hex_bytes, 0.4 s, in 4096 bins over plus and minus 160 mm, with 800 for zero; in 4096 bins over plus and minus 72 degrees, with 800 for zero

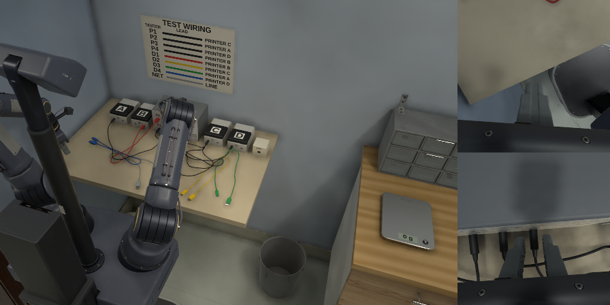R -179 1073 1330, 13 91 39, 95 0 -31, 22. L -592 981 1101, 15 98 14, 67 0 -74, 0. Base. Camera 1116, 2 66 75, 100 -3 0

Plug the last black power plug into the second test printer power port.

7DE81A4738057F87F4CDD84C8408228018067DCCF1800800800
